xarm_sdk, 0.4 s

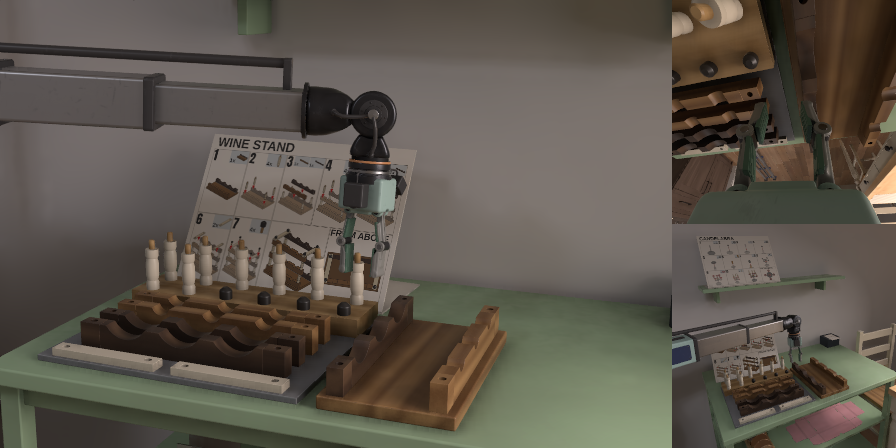R 886 229 936, -2 -12 -99, 99 -17 0, 40. Camera 1332 -1122 1336, -33 92 -23, 94 34 1
arm.set_servo_cartesian([885.5, 229.0, 936.2, 180.0, 7.2, 80.3])
arm.set_gripper_position(353)

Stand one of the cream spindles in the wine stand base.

arm.set_servo_cartesian([849.6, 318.0, 966.0, 180.3, -9.2, 72.3])
